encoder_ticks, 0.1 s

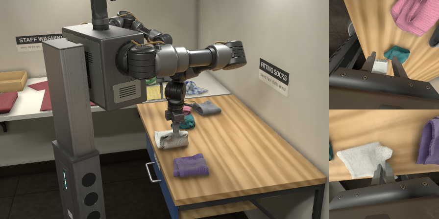R joints 88 12 -119 139 -68 -28 55, 303 -127 880, 4 9 -100, -39 -92 -10, 10. L joints 96 32 -117 99 -54 20 34, 483 177 929, -22 -30 -93, 82 -58 0, 45. Torso joints 784. Base. Camera -628 -1363 1608, 54 76 -37, 81 -59 -3
3048,2188,688,3632,1279,1724,2672,10,3143,2408,718,3180,1433,2275,2433,45,784,0,0,2048

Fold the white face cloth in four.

3072,2145,710,3600,1272,1789,2691,6,3143,2408,718,3180,1433,2275,2433,45,784,0,0,2048
